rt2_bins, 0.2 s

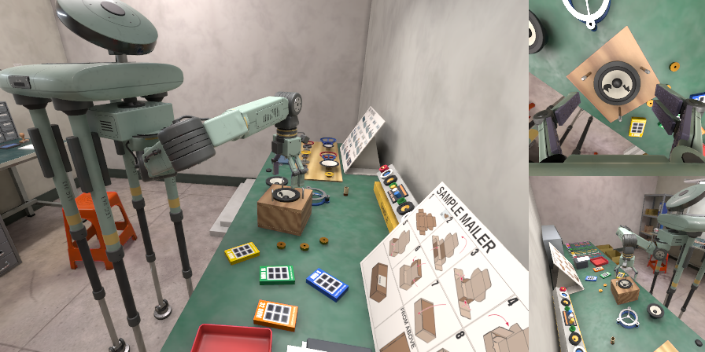R 587 211 162, 0 0 -100, 88 -47 0, 111. Base. Camera 947 -542 533, -47 79 -40, 87 50 -2

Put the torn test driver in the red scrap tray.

0 128 128 117 128 128 128 20 128 128 128
